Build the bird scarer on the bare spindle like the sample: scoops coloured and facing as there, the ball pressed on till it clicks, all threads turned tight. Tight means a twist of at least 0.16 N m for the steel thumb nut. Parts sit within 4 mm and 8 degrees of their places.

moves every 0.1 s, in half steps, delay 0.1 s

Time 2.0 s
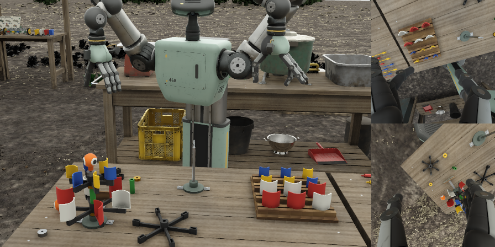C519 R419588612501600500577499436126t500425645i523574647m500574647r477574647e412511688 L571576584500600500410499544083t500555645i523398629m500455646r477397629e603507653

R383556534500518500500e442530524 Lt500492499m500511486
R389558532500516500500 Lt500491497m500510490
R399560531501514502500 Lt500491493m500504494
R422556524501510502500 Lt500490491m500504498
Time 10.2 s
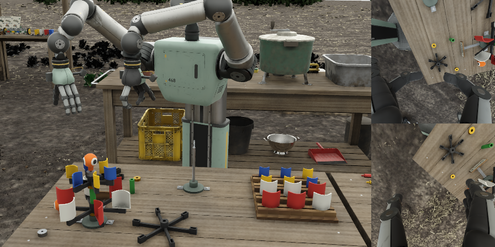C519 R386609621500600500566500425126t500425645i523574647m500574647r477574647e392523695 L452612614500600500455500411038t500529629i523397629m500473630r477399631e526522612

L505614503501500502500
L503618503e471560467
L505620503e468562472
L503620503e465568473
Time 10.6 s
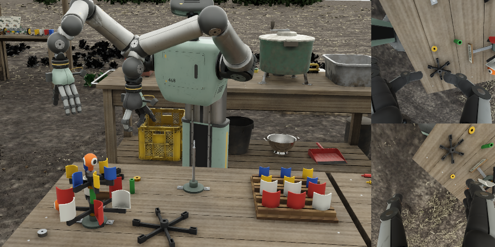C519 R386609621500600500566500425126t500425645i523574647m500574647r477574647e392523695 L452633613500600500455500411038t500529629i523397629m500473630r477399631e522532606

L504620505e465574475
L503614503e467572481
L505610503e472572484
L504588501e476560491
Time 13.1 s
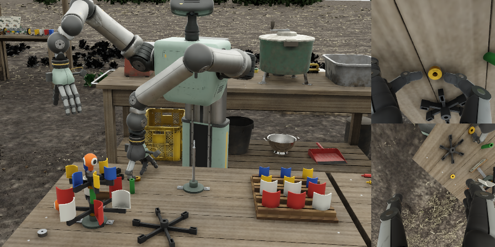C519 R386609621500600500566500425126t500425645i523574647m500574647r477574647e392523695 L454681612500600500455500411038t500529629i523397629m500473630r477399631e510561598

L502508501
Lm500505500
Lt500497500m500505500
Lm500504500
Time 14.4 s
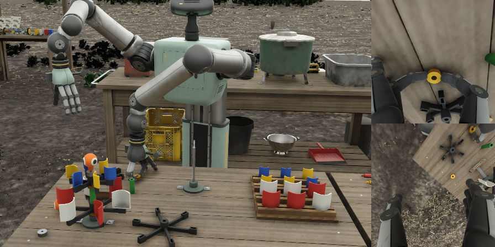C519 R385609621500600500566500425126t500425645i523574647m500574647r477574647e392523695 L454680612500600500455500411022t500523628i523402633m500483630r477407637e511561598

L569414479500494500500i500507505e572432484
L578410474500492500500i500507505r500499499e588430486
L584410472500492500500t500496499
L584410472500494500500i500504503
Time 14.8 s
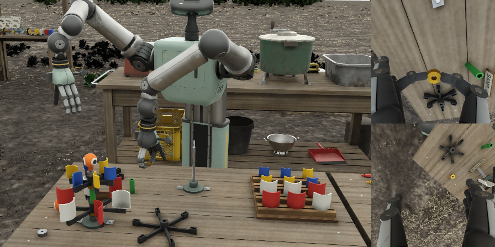C519 R386609621500600500566500425126t500425645i523574647m500574647r477574647e392523695 L467663608499600500459500409021t500522628i523410639m500483630r477414642e526547595

L584412472499492498500
L584414472499492498500i500501501
L585414472501492498500i500499499e605450520
L585414472501492498500
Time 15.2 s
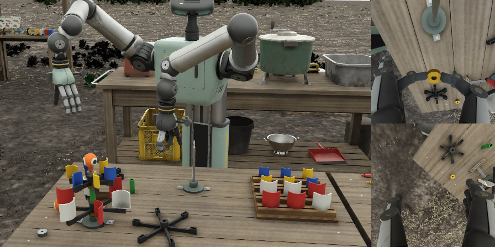C519 R386609621500600500566500425126t500425645i523574647m500574647r477574647e392523695 L484644602499600500464499407021t500522629i523413641m500483630r477416643e549534595

L584422472499492498500
L578432476500494500500
L559460482499494498500
L538488488
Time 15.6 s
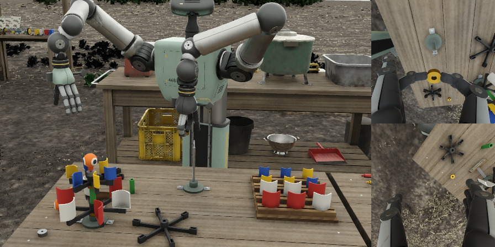C519 R386609621500600500566500425126t500425645i523574647m500574647r477574647e392523695 L502628597499600500470500405021t500522629i523415643m500483630r477416643e573527601

L517506493e511518488
L504510499500500500500e504522484
L501510502e496516487
L501506502e494506494
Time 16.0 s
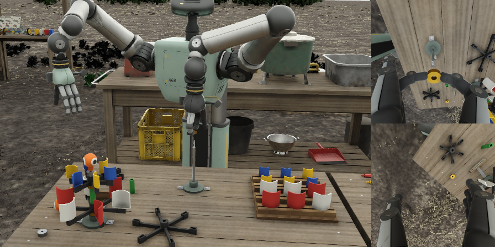C519 R386609621500600500566500425126t500425645i523574647m500574647r477574647e392523695 L507628595499600500471500404021t500522629i523416643m500483630r477416643e577530600

L501504504
hold
hold
hold
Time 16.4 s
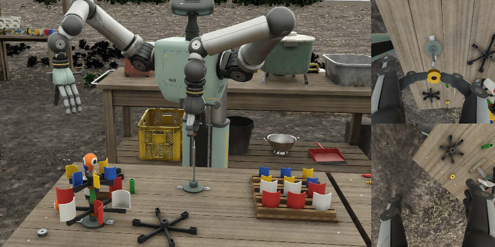C519 R386609621500600500566500425126t500425645i523574647m500574647r477574647e392523695 L507629595499600500471500404021t500522629i523416643m500483630r477416643e577531600

hold
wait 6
L505510503501500502500
L507522502499500504500
L507534504499500504500
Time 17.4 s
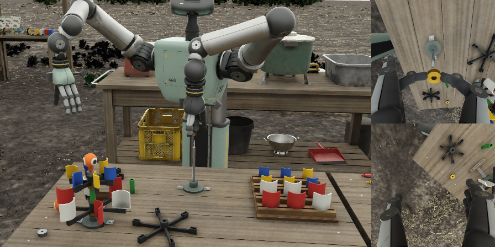C519 R386609621500600500566500425126t500425645i523574647m500574647r477574647e392523695 L507629595499600500471500404021t500522629i523416643m500483630r477416643e578531600

L506538505
L503540503501500502500e498532480
L501534502e499540477
L502528501
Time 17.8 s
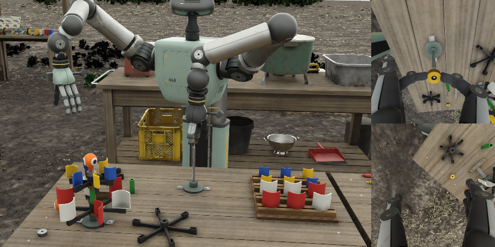C519 R386609621500600500566500425126t500425645i523574647m500574647r477574647e392523695 L508638595497600500471499404021t500522629i523416643m500483630r477416643e579536596

L502522501
L501522502500498508500
L501528504503498516500
L502528501508500527500
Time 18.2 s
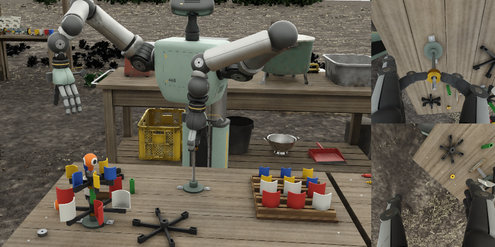C519 R386609621500600500566500425126t500425645i523574647m500574647r477574647e392523695 L508644595495600501471499404021t500522629i523416643m500483630r477416643e580542594

L502526501512500538500e603586508
L504526501511500543500e613596522
L504526501511500543500e600586534
L502526501514500544500e595588544
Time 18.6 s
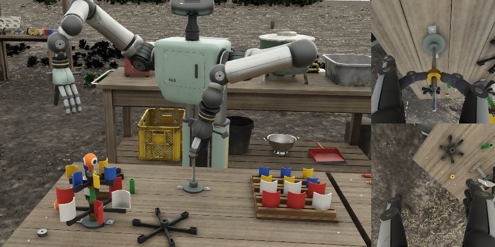C519 R386609621500600500566500425126t500425645i523574647m500574647r477574647e392523695 L508650595470595508472499404021t500522629i523416643m500483630r477416643e599558596

L502528499513500542500e577582545
L502540499506500527500
L502552501504500513500
L501560502502500506500
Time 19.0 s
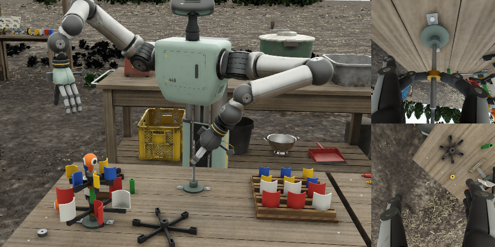C519 R386609621500600500566500425126t500425645i523574647m500574647r477574647e392523695 L507658596444582515472499404021t500522629i523416643m500483630r477416643e615575604

L501562502e488526489
L502558501e484528490
L503552503
L501536502
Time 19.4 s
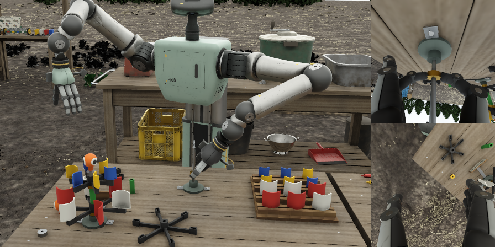C519 R386609621500600500566500425126t500425645i523574647m500574647r477574647e392523695 L507670596443581516472499404021t500522629i523416643m500483630r477416643e614579603

L501520502
hold
hold
Lt500497499i500497498m500505499r500496498
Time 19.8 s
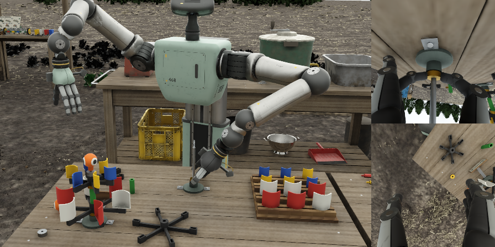C519 R386609621500600500566500425126t500425645i523574647m500574647r477574647e392523695 L507675595443580516472498404021t500522628i523416643m500483630r477416643e613581602

Lt500499500i500499499m500502500r500499499
Lt500501500i500499500m500500499r500501500
Lm500499500r500501501
Lt500501500i500498499r500503502
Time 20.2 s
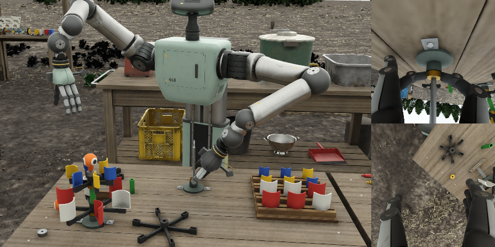C519 R386609621500600500566500425126t500425645i523574647m500574647r477574647e392523695 L507675595443581516472498404022t500522629i523418644m500482630r477416643e613581602

Lt500502500m500499500
Lt500504500i500496498m500495500r500497499
Lt500507500i500492495m500492500r500490494
Lt500505501i500493496m500491501r500486490
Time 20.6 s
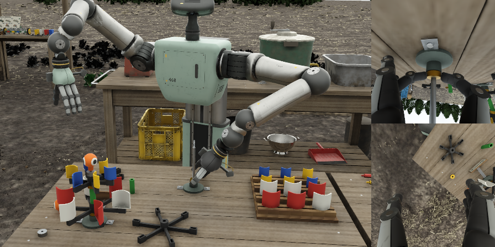C519 R386609621500600500566500425126t500425645i523574647m500574647r477574647e392523695 L507675595443581516472499404025t500524628i523415642m500481630r477417644e613581602

Lt500502501i500489492m500495501r500490493
Li500493495m500499500r500487490
Lt500499500i500492494m500501500
L501496502i500493494r500493494
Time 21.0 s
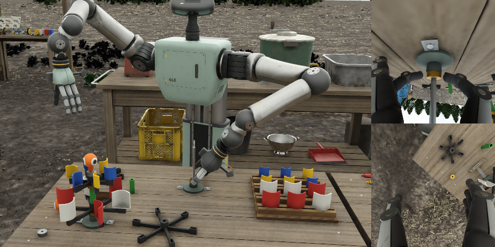C519 R386609621500600500566500425126t500425645i523574647m500574647r477574647e392523695 L507675595443581516472499404037t500528629i523405636m500473630r477406637e613581602

L510488499r500496496
L524476495
L535462491i500496496
L540456488499500498500t500501500m500499500
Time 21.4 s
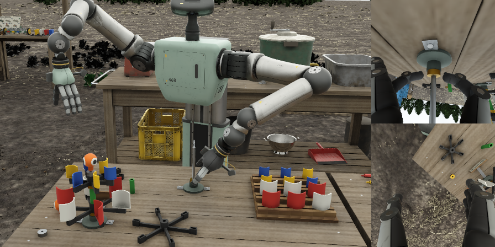C519 R386609621500600500566500425126t500425645i523574647m500574647r477574647e392523695 L510673595443581516472499404035t500527629i523401632m500474630r477399630e615581604

L536454474501498496500
L530458453501494491500i500497498
L526474421503490482500m500499500
L523490392503486476500i500497497
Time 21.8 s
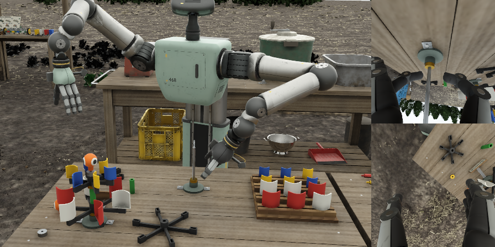C519 R386609621500600500566500425126t500425645i523574647m500574647r477574647e392523695 L518664589445582515474500403037t500528629i523400632m500474630r477398629e621578609

L517498378504482472500e425466439
L507500379504480472500e411462435
L484498381501478470500
L462502388498476467500
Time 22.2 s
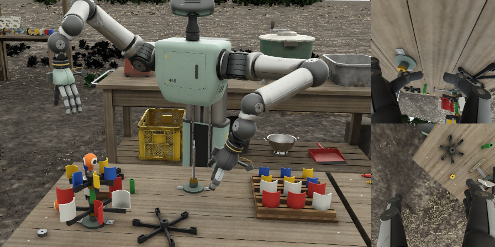C519 R386609621500600500566500425126t500425645i523574647m500574647r477574647e392523695 L522663563460591512487507401037t500528629i523398629m500473630r477398629e607572598

L434502401498474467500
L410502412497472470500
L395504432495474470500
L387506445494476473500
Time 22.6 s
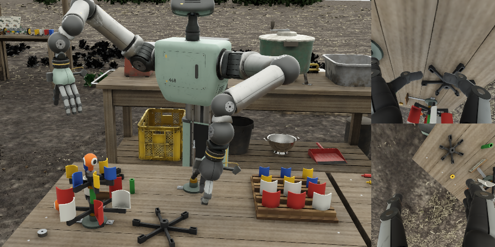C519 R386609621500600500566500425126t500425645i523574647m500574647r477574647e392523695 L510663540480598507508508401037t500528629i523397629m500473630r477398629e576568585

L395516459493480477500e306522507
L410524467494482481500e312532528
L435526478494488487500e352546537
L465526490
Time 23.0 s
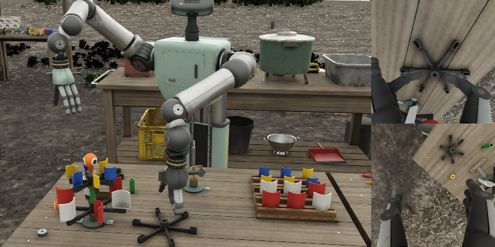C519 R386609621500600500566500425126t500425645i523574647m500574647r477574647e392523696 L489666529497600502525503403037t500528629i523397629m500473630r477398629e535571585

L491522499498498499500
hold
hold
hold
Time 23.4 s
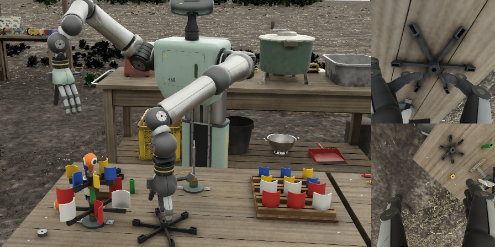C519 R386609621500600500566500425126t500425645i523574647m500574647r477574647e392523696 L484670527500600500528500404037t500528629i523397629m500473630r477398629e525577588

hold
hold
hold
L506498505
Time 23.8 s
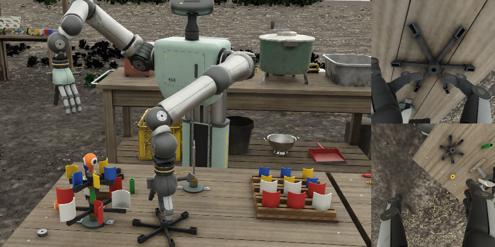C519 R386609621500600500566500425126t500425645i523574647m500574647r477574647e392523696 L484670527500600500527500404037t500528629i523397629m500473630r477398629e525577588

hold
L506498505
hold
hold
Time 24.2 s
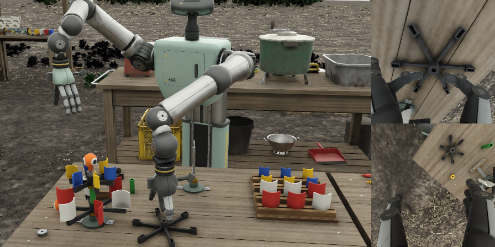C519 R386609621500600500566500425126t500425645i523574647m500574647r477574647e392523696 L484670527500600500527500404037t500528629i523397629m500473630r477398629e525577588

hold
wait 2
L502516506
L500532506502498499500
L502536506
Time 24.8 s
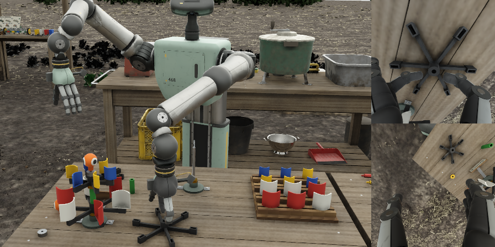C519 R386609621500600500566500425126t500425645i523574647m500574647r477574647e392523696 L484674527500600500528500404037t500528629i523397629m500473630r477398629e524580589

L501530504t500498500m500502500
L504520505t500495500m500505500
L504508505
Lt500496500m500505500
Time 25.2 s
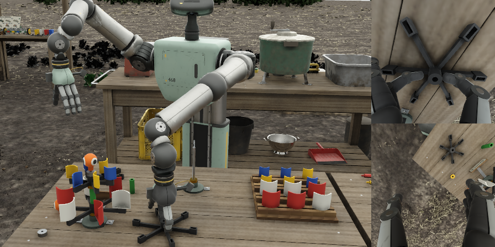C519 R386609621500600500566500425126t500425645i523574647m500574647r477574647e392523696 L483678527500600501528501404032t500526629i523397629m500476630r477398629e522584590

Lt500497500m500505500
Lm500505500
Lt500497500m500505500
Lt500497500m500505500
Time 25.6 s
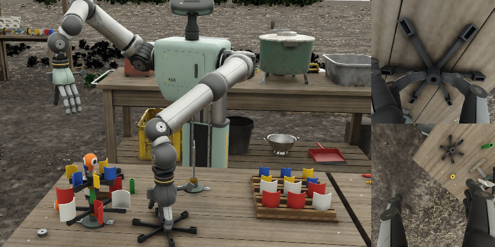C519 R386609621500600500566500425126t500425645i523574647m500574647r477574647e392523696 L483678527500600501528501404024t500523629i523397629m500481631r477398629e522584590

Lt500500499i500501501m500502499
Lt500498498i500504504m500505497r500503503
L507500504t500496497i500506505m500509495r500506505
L517496501t500495497i500506505r500506505
L528488502t500493498i500506505m500510496r500506505
L527468519500504500500i500506505r500506505
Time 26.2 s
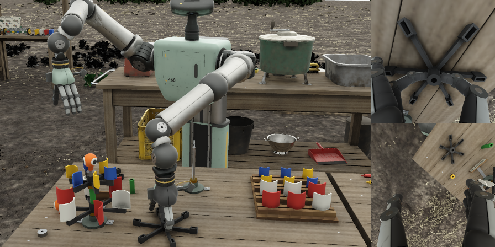C519 R386609621500600500566500425126t500425645i523574647m500574647r477574647e392523696 L485678527500600501528501404021t500522628i523403633m500483630r477402633e523583589

L517446541498508501500t500496499i500507505m500506498r500507505
L501426571498514501500i500506504r500507505
L491418593500520500500m500507497r500507504
L492418603502522499500t500495498i500504503m500508496r500507504e551434501
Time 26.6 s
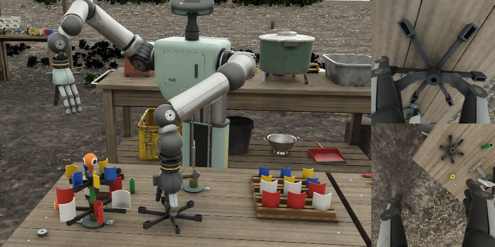C519 R386609621500600500566500425126t500425645i523574647m500574647r477574647e392523696 L487666538500600499521499402021t500521629i523410639m500483631r477410639e542568584

L497420606502522499500i500505503m500509496e544438505
L505420603502524499500t500494497i500504502m500510495r500506503e547444509
L515418602502524499500i500501500e543430516
L527420601502524499500t500493497i500501500m500511495r500504502e544428522
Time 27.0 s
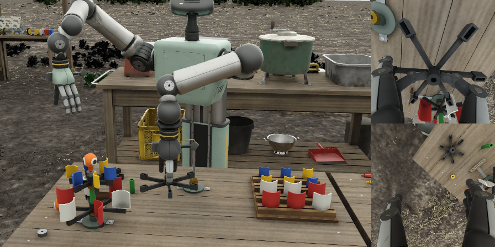C519 R386609621500600500566500425126t500425645i523574647m500574647r477574647e392523696 L487651557500600499505499400020t500521629i523415642m500483630r477416642e552557585

L534420598504524499500i500503502r500504502e546428528
L545420593504524499500e552432532
L555420590504522499500i500504502e559436536
L561426588502522499500i500501500e564436543
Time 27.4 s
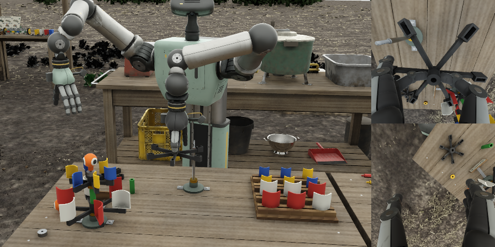C519 R386609621500600500566500425126t500425645i523574647m500574647r477574647e392523695 L495632580500600499486499401020t500521628i523417643m500483631r477421645e567538593

L561438582502522499500e561450542
L550464566504518499500i500501500e546476528
L534494542503510497500i500503501
L517510520
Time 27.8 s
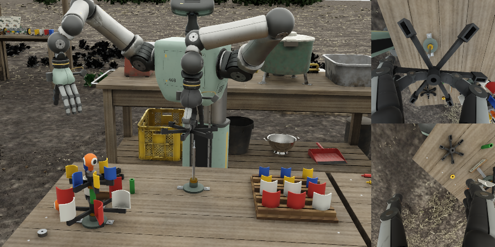C519 R386609621500600500566500425126t500425645i523574647m500574647r477574647e392523695 L505622594499600499473499404020t500521628i523418644m500483631r477422645e577531599

L504512507502502499500
L501510502
L501508502
hold
